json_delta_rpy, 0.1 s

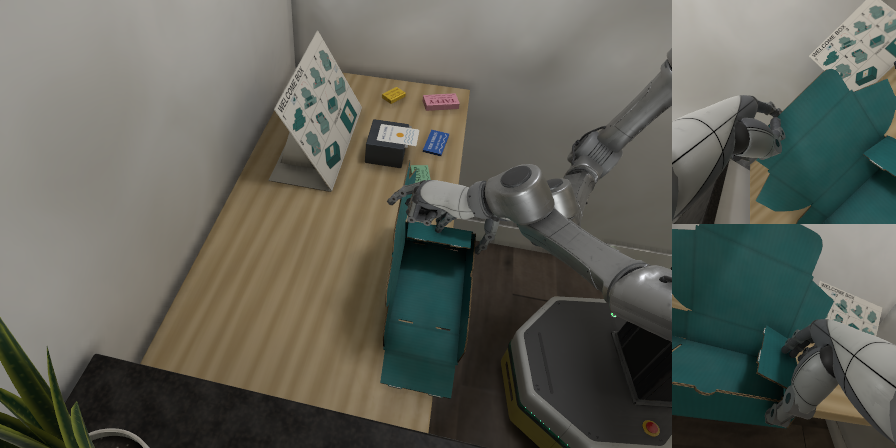R 578 9 861, 40 15 -90, 86 -39 32, 89, tips 10 -2 133, 25 103 135, 7 104 135, -11 104 132. L 703 129 1043, 31 -5 -95, -88 37 -30, 0, tips 27 -85 102, 31 -117 132, 5 -44 70, -11 -40 63. Base. Camera 818 812 1806, 5 -66 -75, -100 -7 0

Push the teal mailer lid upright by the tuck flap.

{"right": {"position": {"x": 1.4, "y": -2.3, "z": -0.2}, "rotation": {"roll": -1.7, "pitch": 2.2, "yaw": 2.6}, "grip": 0.83, "middle": {"middle_x": -0.1, "middle_y": -1.5, "middle_z": 0.0}}, "left": {"position": {"x": -2.1, "y": 0.4, "z": 0.6}, "rotation": {"roll": -0.1, "pitch": -0.2, "yaw": 0.3}}}
